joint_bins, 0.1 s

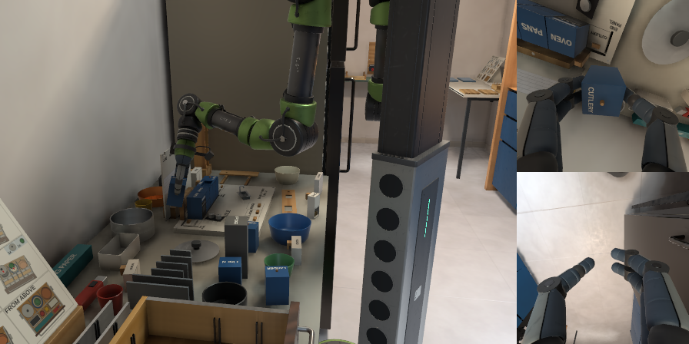R joints 67 2 97 -40 -93 -100, 172 -618 150, 0 0 -100, 88 48 0, 23, tips 0 -21 146, 12 20 147, -12 20 147. L joints 6 -1 102 -35 -110 -58, 464 321 160, 25 6 -97, -66 74 -13, 44, tips 0 31 144, 12 -30 146, -12 -30 147. Torso joints 838. Base. Camera -543 1169 640, 60 -73 -32, -77 -63 0

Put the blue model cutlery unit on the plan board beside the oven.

128 128 128 128 128 128 48 128 128 128 128 128 128 128 128 128 127 132 123 125 129 106 59 128 128 128 128 128 128 128 128 128 128 128 128 128
